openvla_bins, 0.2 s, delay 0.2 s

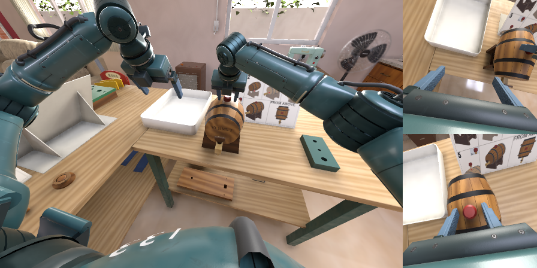R 104 -147 538, 13 32 94, 97 16 -19, 52. L -126 -136 434, 12 34 93, 97 16 -19, 110. Base. Camera 484, 0 -76 -65

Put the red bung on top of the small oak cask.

128 122 114 128 128 128 121 128 128 128 128 128 128 255 128 128 128
